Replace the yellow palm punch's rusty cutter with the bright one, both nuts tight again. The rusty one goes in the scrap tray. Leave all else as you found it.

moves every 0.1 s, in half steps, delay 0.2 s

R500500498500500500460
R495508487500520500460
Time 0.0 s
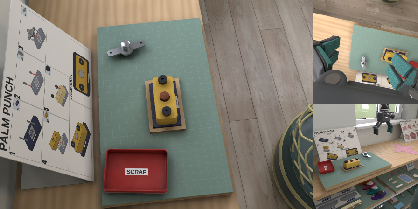C563 R517666423500600500501500400112e614585491

R486522470500550500460
R479534455500574498460e479476426
R475540445500590498484e477474409
R474544443500596500500e477474397
R474544441502596502500e479476391
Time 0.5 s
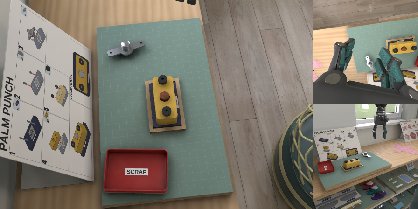C563 R514671415501600500460500408060e611581481

R474542441502596502500e479482389
R474542443500596500500e480490387
R473544445500598500500e480496383
R474544443500598502500e482502384
R474544441500596502500e482508384
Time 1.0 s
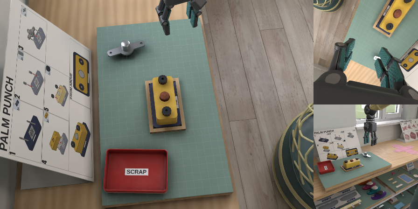C563 R506684400501600500403501477060e605576451

R474544443500596502500e482516384
R473544445502596500500e484522386
R475544445502594500500e485528388
R479538455500576502500e489526412
R488532473500546502500e491520447
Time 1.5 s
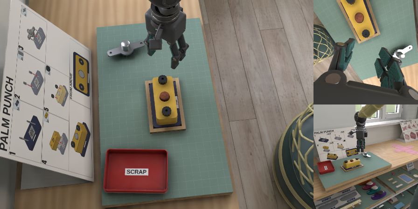C563 R498697382501600500430500571060e599582412

R496522491500522500500
R498508498
hold
R500498500500500502500
hold
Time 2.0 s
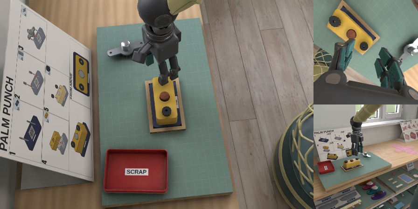C563 R496702379501600500448500585060e597585404

R500500500500500500469
R502510498
R503526495
R502534492
R501534494
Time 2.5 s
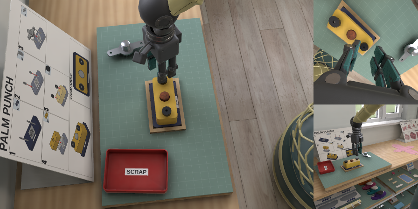C563 R496705378500600500448500585029e596585404

R503528497
R502524498
R500516500
hold
hold
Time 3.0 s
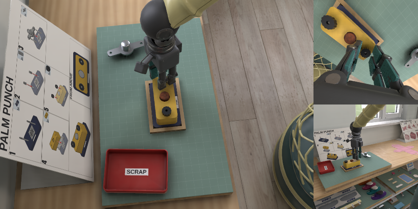C563 R497712377500600500448500585029e594588402

hold
R500500498
hold
R500500498
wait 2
R500500500500500500487
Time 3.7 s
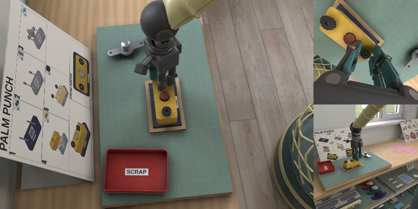C563 R497712377500600500448500585029e594588402

hold
hold
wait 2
R500500498500470500500e492498527
R500500498500426500500
R500500500498398500500e477502579
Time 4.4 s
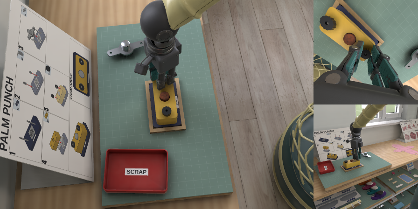C563 R497712377500600500448500585022e594588402

R500500500498390500500
R500500500498390500500e473512588
R500500500498392500500
R500500500496390499500
R500500500498390498500e470526583
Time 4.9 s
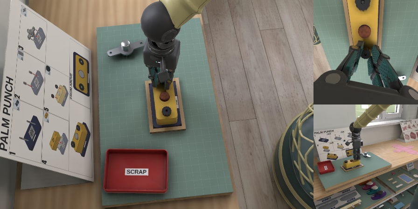C563 R497712377499600501401499513022e588589420

R500500500498392498500
R500500500498392498500
R498500498498390500500e473538570
R498500498498390500500
R498500498498392500500e474542562
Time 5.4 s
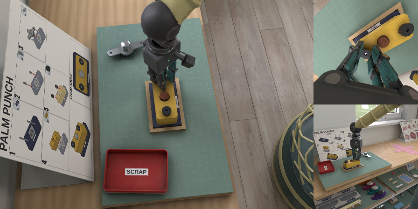C563 R497712377500600500439500420022e581596440

R498500498498392500500
R498500498498390500500e476544552
R498500498498390500500
R498500498498390500500e480546547
R498500498498390500500
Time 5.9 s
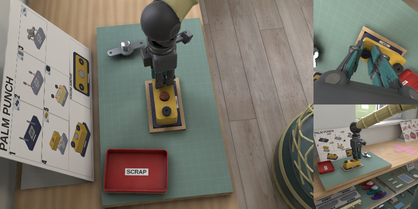C563 R497712377500600501539501408022e574607456

R498500498498392500500e483544539
R498500498498392500500
R498500498498392500500e485544533
R498500498498394500500
R498500498498394500500e486540526
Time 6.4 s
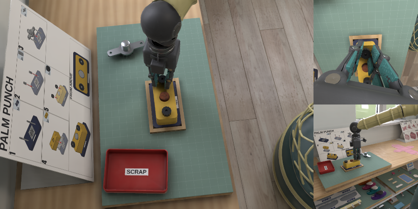C563 R497712377500600501599500487021e569618466

R500500498498396500500
R500500498498396500500e487538520
R500500498500396500500
R500500498500412500500e490530510
R500500498500452498500
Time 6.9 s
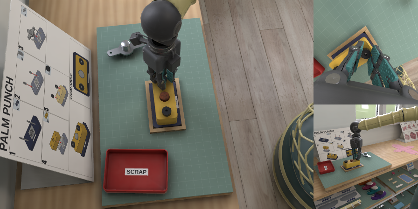C563 R497712377500600500556500583021e565630474

hold
hold
R500500498500500500510
R500500498500500500506
hold
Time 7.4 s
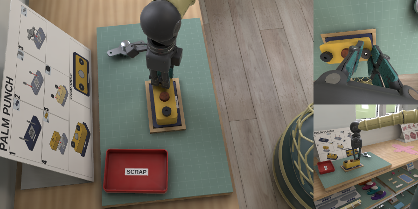C563 R497712377500600500528500596021e564633475

hold
R500500500500504500500
R500500500500536500500
R500500500500578500500e506476489
R502498500500600500500
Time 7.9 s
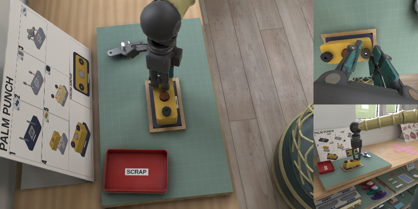C563 R497712377500600500532500595028e565631474

R502500498500604500500e510468482
R500498498500604500500
R500500498500604500500e511466478
R500498500500606500500
R500500500500606500500e512464474
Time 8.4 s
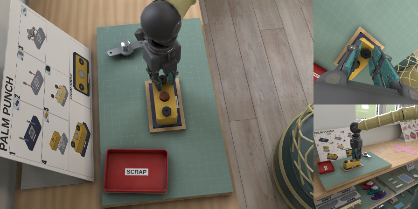C563 R497712377500600500596500529028e568622469

R500498500502608500500
R502498500500610498500e515460467
R502498498500610500500
R500500500500610500500e518460463
R500500500500608500500
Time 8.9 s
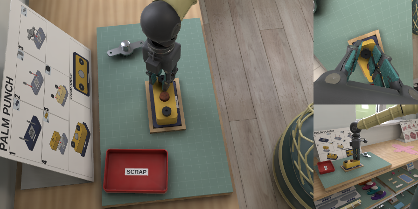C563 R497712377500600500574500433028e572611460

R500500500500608500500e518460453
R500498498502610500500
R500498498502610500500e522462445
R500498500500610500500
R500500502500610500500
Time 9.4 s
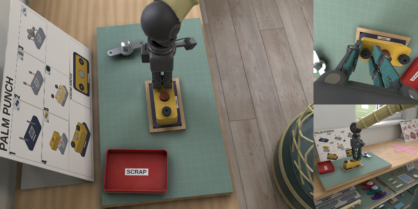C563 R497713377500600500489500401028e577602450

R500498500500608500500e524468436
R503498497500608500500
R500500500500610500500e526474430
R500500500500610500500
R500498500502608500500e526482426
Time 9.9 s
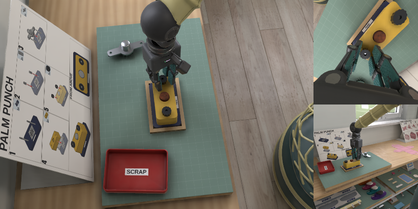C563 R497712377500600500408500460028e584593433

R502498500502608498500
R500498500500608500500
R500500500500610500500e525496422
R500500500502584500500
R500500500502538500500
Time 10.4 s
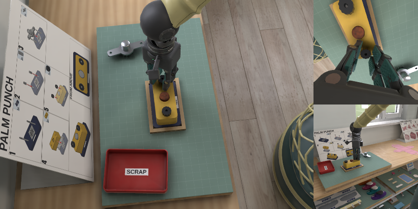C563 R497712377500600500419500559028e591588412

R500500500500508500500
hold
R502500500500500500490
hold
hold
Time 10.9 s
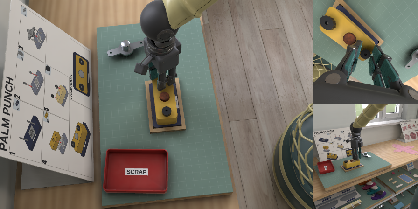C563 R496712377500600500448500585028e593588404

hold
R500500498500474500500
R500500498500430500500e482500555
R500500500500400500500
R500500500498390500500
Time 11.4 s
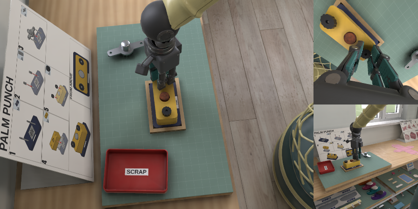C563 R497712377500600500441500581021e593588405

R500500500498390500500e471512586
R500500498498390500500
R500500498497390497500e469524585
R500500498498390498500
R500500500498390500500e471532578
